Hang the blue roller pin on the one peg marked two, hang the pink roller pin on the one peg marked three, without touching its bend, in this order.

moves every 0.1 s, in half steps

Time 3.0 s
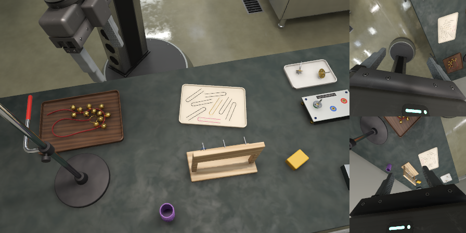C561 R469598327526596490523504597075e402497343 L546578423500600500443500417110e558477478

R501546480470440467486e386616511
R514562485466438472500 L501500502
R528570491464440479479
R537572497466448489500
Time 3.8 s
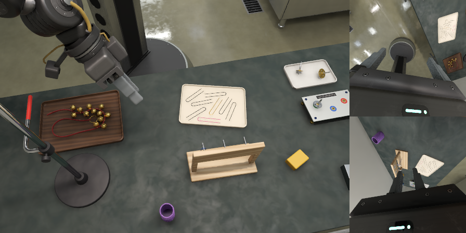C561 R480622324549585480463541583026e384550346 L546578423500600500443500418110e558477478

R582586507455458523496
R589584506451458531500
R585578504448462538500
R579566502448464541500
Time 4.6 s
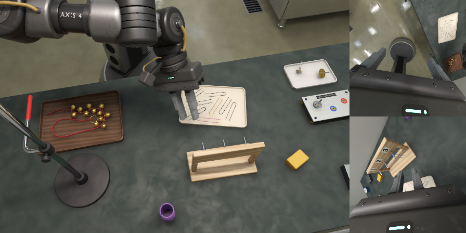C561 R508647325525579444412543521022e423588350 L546578423500600500444500417110e558477478

R526534489445474547500
R518528488445474547500
R510522486448476545500
R504516485452478540500
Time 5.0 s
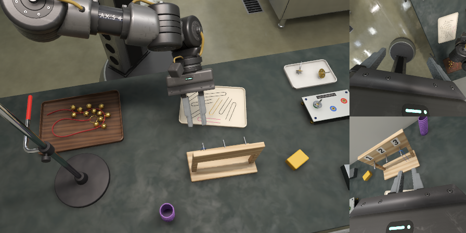C561 R512652323515562423402517494022e438583347 L546578423500600500444500417110e558477478

R501512487462484533500
R500506490473488524500
R499504496484494516500
hold
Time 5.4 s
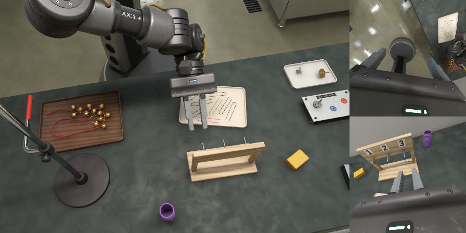C561 R512653321512550414401500486022e449580346 L546578423500600500443500418110e558477478

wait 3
R500500500
hold
hold
R502508492
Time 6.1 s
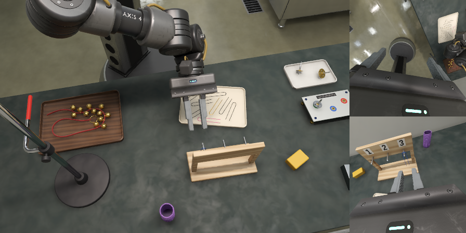C561 R512653321512550414401500486022e449580347 L546578423500600500444500417110e558477478

R503516483
R507528471
R509534460
R509532453
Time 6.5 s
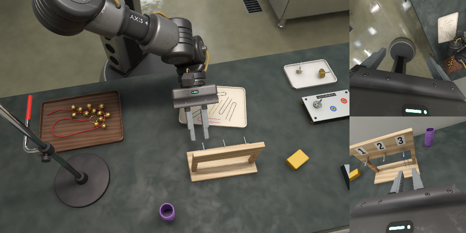C561 R513659315512550414401500486022e453579347 L546578423500600500444500417110e558477478

R509526453
R508514458
R505506465
R502500474
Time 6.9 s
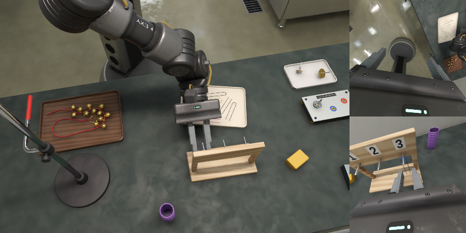C561 R515661307512550414401500486022e457577347 L546578423500600500444500417110e558477478

R501500484
hold
hold
hold
R500500500500500500491
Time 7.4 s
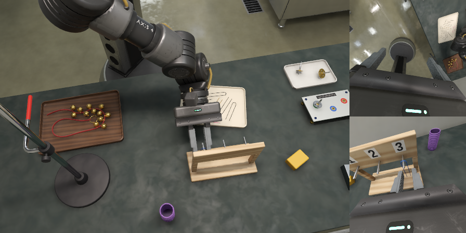C561 R515661306512550414401500486022e458576347 L546578423500600500444500417110e558477478

hold
hold
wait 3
R500500500500500500497
hold
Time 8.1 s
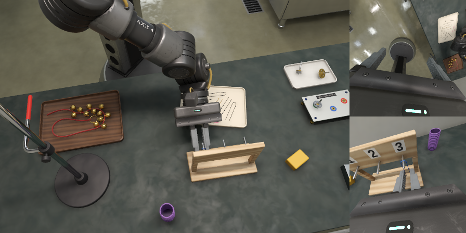C561 R515662306512550414401500486013e458576347 L546578423500600500444500417110e558477478

hold
hold
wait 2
R499496503
R499492506
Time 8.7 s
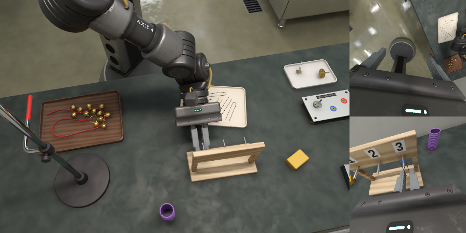C561 R515661306512550414401500486011e458576347 L546578423500600500444500417110e558477478

R497490517
R498492528
R504496541
R516496545
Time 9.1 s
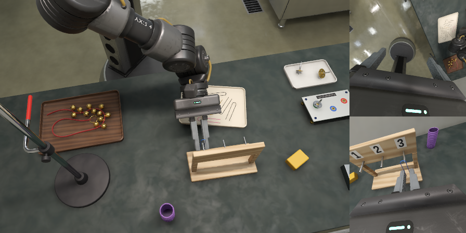C561 R515660311512550414401500486011e456577347 L546578423500600500444500417110e558477478

R538498534
R552498520
R553500507
R544500501
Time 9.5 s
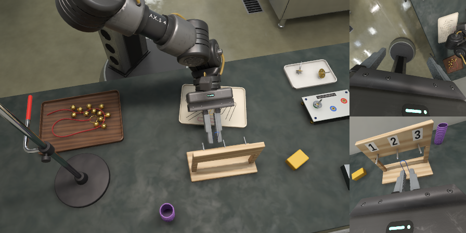C561 R524660315512550414401500486011e462580351 L546578423500600500444500417110e558477478

R526500499
hold
hold
hold
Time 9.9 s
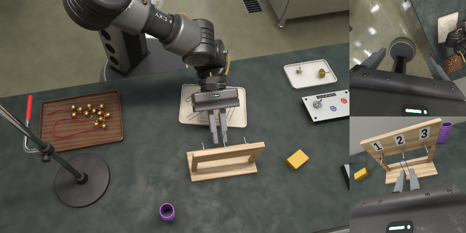C561 R526660315512550414401500486011e465580352 L546578423500600500444500417110e558477478

hold
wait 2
R500498493
R501498484
R504498473
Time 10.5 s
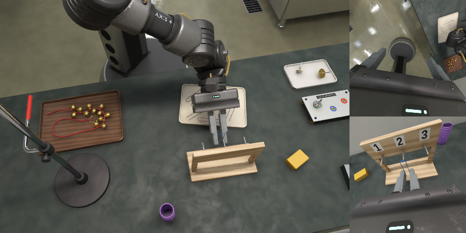C561 R526660313512550414401500486011e465580352 L546578423500600500444500417110e558477478

R505500468
R505502468
R504504473
R501506484
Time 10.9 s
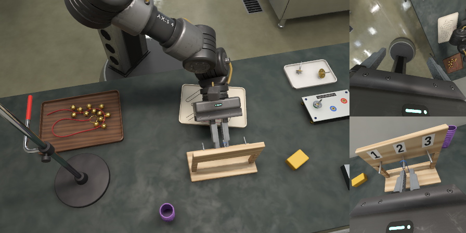C561 R527660308512550414401500486011e466579352 L546578423500600500444500417110e558477478

R500506493
hold
R500502500
hold
hold
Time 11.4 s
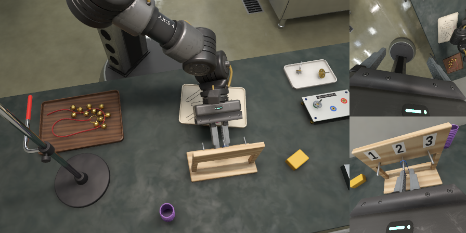C561 R527661307512550414401500486011e467579352 L546578423500600500444500417110e558477478

hold
R500500500500500500509
hold
hold
hold
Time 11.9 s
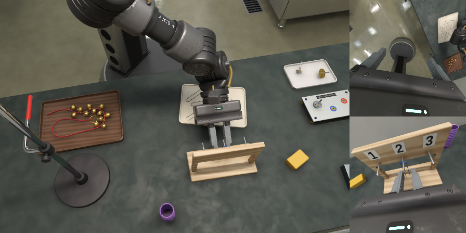C561 R527661307512550414401500486020e467579352 L546578423500600500444500417110e558477478

hold
hold
R499498506
R499496513501500497500
R496496522505502494500
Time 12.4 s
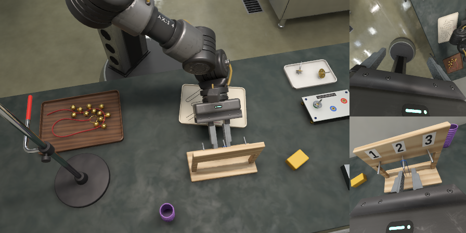C561 R527661308513550415401501486020e467579352 L546578423500600500444500417110e558477478

R496496529511504488500
R497496538521508478500
R501494543530514470500e454502483
R501494548539520461500e445508484
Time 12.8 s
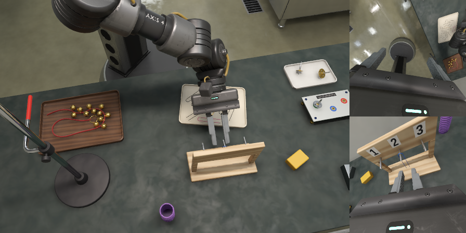C561 R526660315516560422402517494020e460579350 L546578423500600500444500417110e558477478

R502496549544524458500
R502498552545526457500
R502500549545530457500
R499502544545532459500
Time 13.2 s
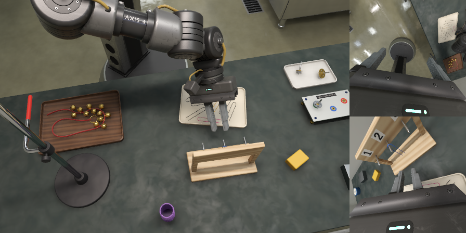C561 R527660325523576439412543520020e449583349 L546578423500600500444500417110e558477478

R499502537546536461480
R498502528546538464500
R497502524546540464500e467518508
R497504517544540465500
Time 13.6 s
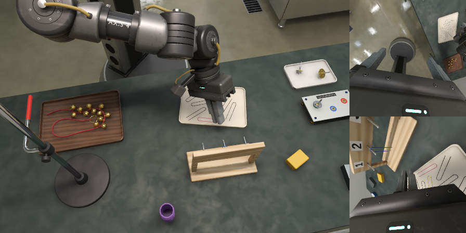C561 R526660330529585456433551554000e442589351 L546578423500600500444500417110e558477478

R497502514543542468500
R499502513544544469500
R499502513544544469500
R500506514546546471500
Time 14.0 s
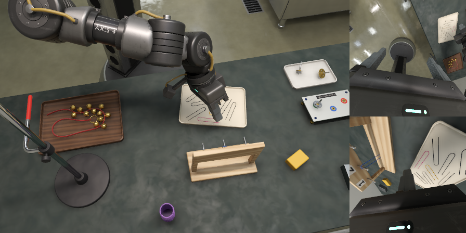C561 R526661333537589472463542583000e437592353 L546578423500600500444500417110e558477478

R500508514545546474500
R501510516545546477500
R501514516545544477500
R502518513542540481500
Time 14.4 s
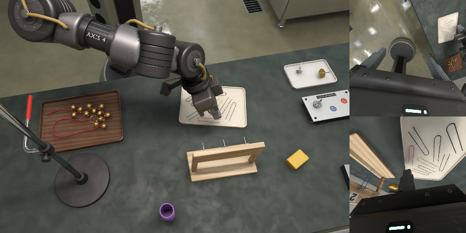C561 R526663335545588486495518598000e434596356 L546578423500600500444500417110e558477478

R500518507537536484500
R501514504528526488500
R499510503519518492500
R501504502
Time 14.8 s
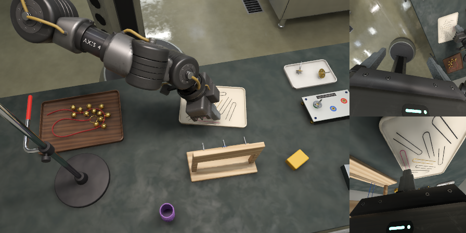C561 R527665336549587493512501599000e433598359 L546578423500600500444500417110e558477478

hold
R498502501500500500500
hold
R500500500
hold
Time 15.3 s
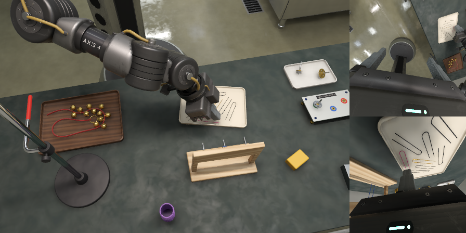C561 R527666336550587494513500599000e432598359 L546578423500600500444500417110e558477478

hold
hold
R498506501
R497512499
R497518499
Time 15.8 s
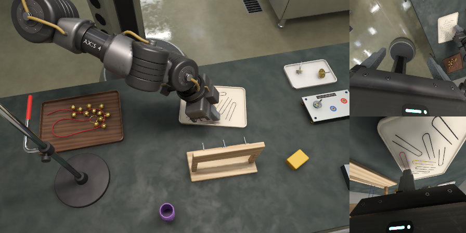C561 R526667336550587494513500599000e432599359 L546578423500600500444500417110e558477478

R498518501
R499516503
R498512501
R500506500
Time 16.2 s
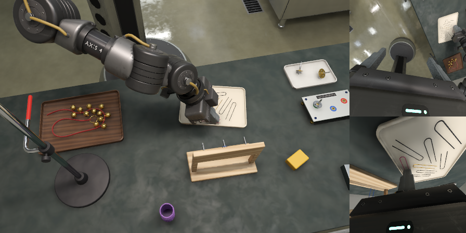C561 R526670336550587494513500599000e433600360 L546578423500600500444500417110e558477478

R503502501
R505502504
R507502507
R510504510
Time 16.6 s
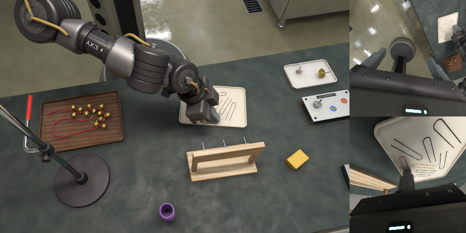C561 R527670337550587493513500599000e433600360 L546578423500600500444500417110e558477478

R510504510
R508502509
hold
R502498503
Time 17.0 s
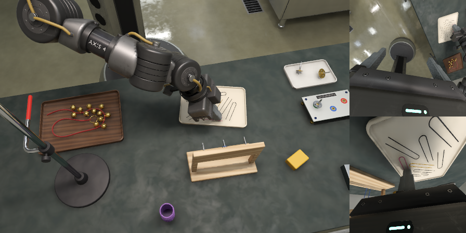C561 R528670338550587493513500599000e434600361 L546578423500600500444500417110e558477478

R501494502500500500517
R500490500
R500488500
R500492500
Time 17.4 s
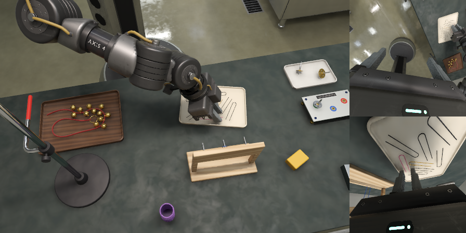C561 R528668338550587493513500599017e434600360 L546578423500600500444500417110e558477478

hold
hold
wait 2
R500502500500498500500
R499504498
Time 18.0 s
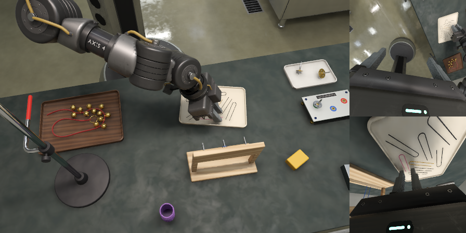C561 R528668338550587494512500599017e434600360 L546578423500600500444500417110e558477478

R498506497502498499500
R499508498
R499508498
R500508500
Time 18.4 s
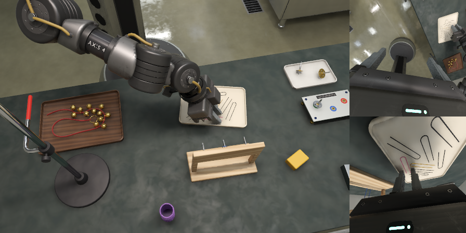C561 R528670338550586495511500599017e434600360 L546578423500600500444500417110e558477478

hold
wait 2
R500502500500500500496
hold
hold
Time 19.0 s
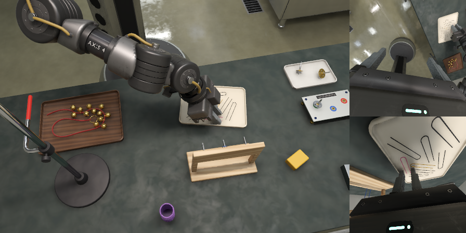C561 R528670338550586494511500599016e434600360 L546578423500600500444500417110e558477478

hold
hold
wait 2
R501502502501500502497
hold
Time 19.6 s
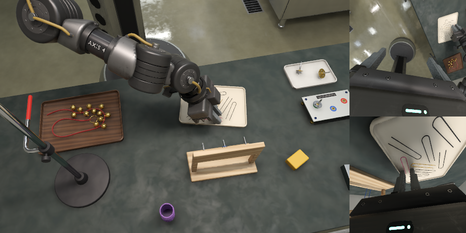C561 R528670338550587495511500599013e434600360 L546578423500600500444500417110e558477478

hold
hold
R500502500
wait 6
R500500500
R500498500
R500496500
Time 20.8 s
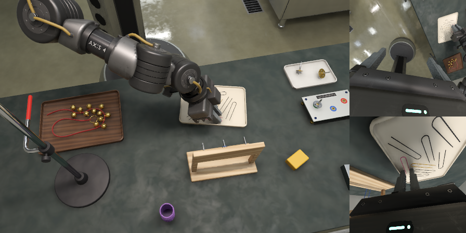C561 R528670338550587495511499599011e434600360 L546578423500600500444500417110e558477478

R500492500
R500488500
R500482500
R500478500
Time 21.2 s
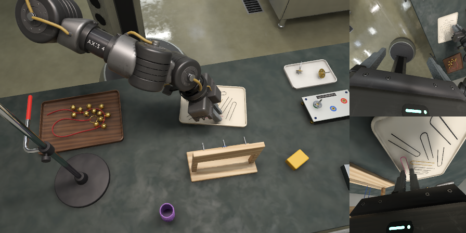C561 R528667338550587495511499599011e434599360 L546578423500600500444500417110e558477478

R500484500
R500492500
hold
hold
R500496500494496502500
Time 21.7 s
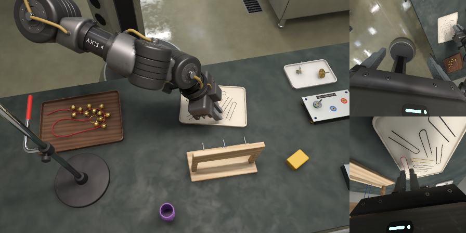C561 R528666338550587495511499599011e434599359 L546578423500600500444500417110e558477478

R500494500486490505500
R499488498476482511500
R495484496469476514500
R493480493460470520500
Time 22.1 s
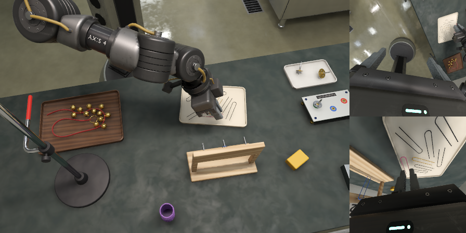C561 R528664337545588488501513599011e434597358 L546578423500600500444500417110e558477478

R491480487454464525500
R491480480452460528500
R485484474454460532500
R482488466453460535500
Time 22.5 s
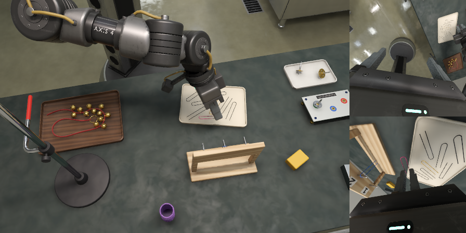C561 R525660334535589471473539588011e437594355 L546578423500600500444500417110e558477478

R481492462456460535500
R480496463457460537500
R478498464458460538500
R478498469460460540500
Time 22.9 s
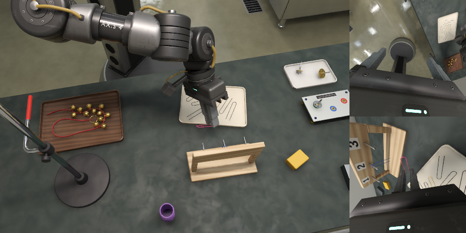C561 R522659327524585454441551563011e440589351 L546578423500600500444500417110e558477478

R480498470462462540500
R479498476463462542500
R478500479462462543500
R479500480462462543500
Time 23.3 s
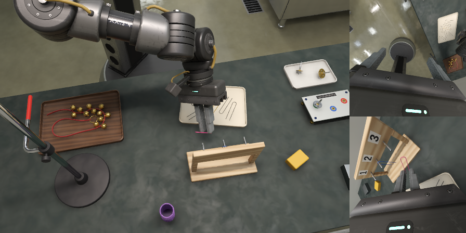C561 R518659322515577439416543533011e443585349 L546578423500600500444500417110e558477478

R480500482460462544500
R483498482460464544500
R486500483459466543500
R489500481463470538500
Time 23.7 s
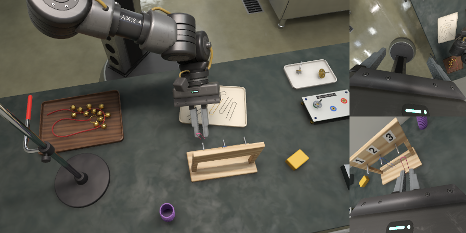C561 R514659319512563423402521502011e449580347 L546578423500600500444500417110e558477478

R493502483468474534500
R495502486475482527500
R499502491484488519500
R499500496491494508500
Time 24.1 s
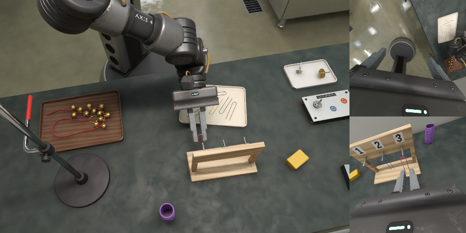C561 R513660316512551415401501487011e456578347 L546578423500600500444500417110e558477478

hold
hold
hold
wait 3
R503502493
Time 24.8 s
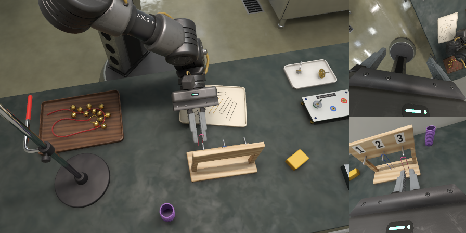C561 R513659315512550414401500486011e457577347 L546578423500600500444500417110e558477478

R504502485
R505502472
R506500467
R505504468
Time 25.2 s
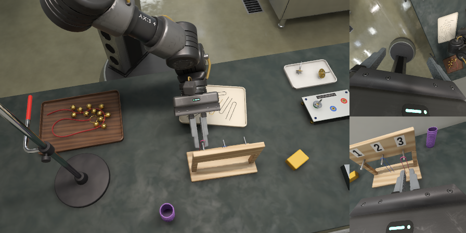C561 R514660311512550414401500486011e459576347 L546578423500600500444500417110e558477478

R505506475
R501508484
R502506492
hold
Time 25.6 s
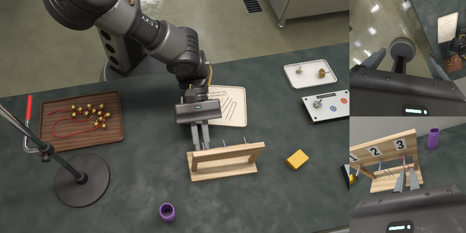C561 R515661307512550414401500486011e460575347 L546578423500600500444500417110e558477478

hold
hold
R498500501500500500509
hold
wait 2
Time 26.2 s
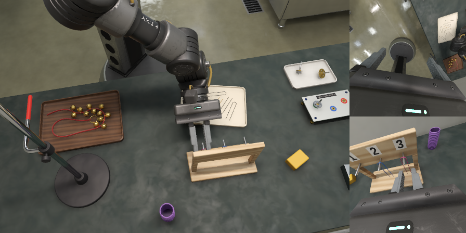C561 R515661307513550414401500486020e460575347 L546578423500600500444500417110e558477478

hold
R499498506
R497496514500500500520
R494492531
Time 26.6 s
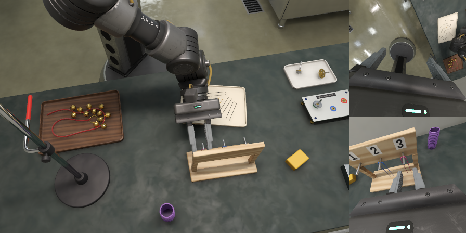C561 R515661308513550414401500486034e460575347 L546578423500600500444500417110e558477478

R493488546500500500515
R491476562
R492464569
R492452569
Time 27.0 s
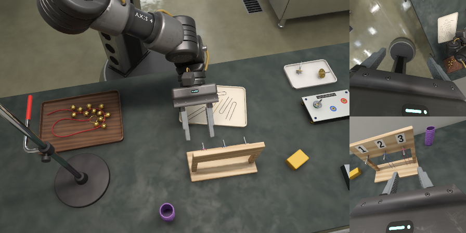C561 R513657319513550415401500485049e455578347 L546578423500600500444500417110e558477478

R491446564
R494452551
R494464533
R497482517
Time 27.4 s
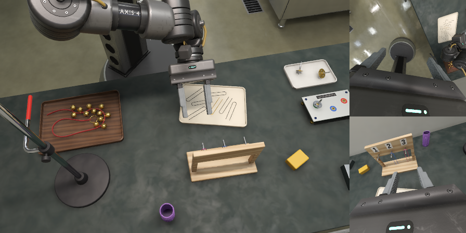C561 R512648329513550415401500485049e446586350 L546578423500600500444500417110e558477478

hold
hold
hold
hold
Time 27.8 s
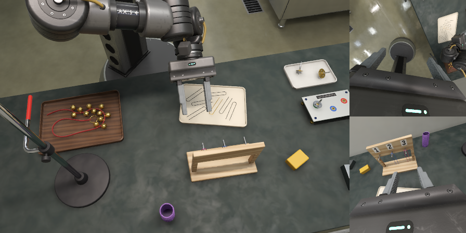C561 R512648329512550414401500486049e445586350 L546578423500600500444500417110e558477478

hold
hold
hold
hold
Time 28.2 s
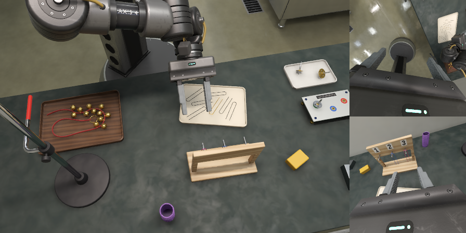C561 R511648329512550414401500486049e445586350 L546578423500600500444500417110e558477478

hold
hold
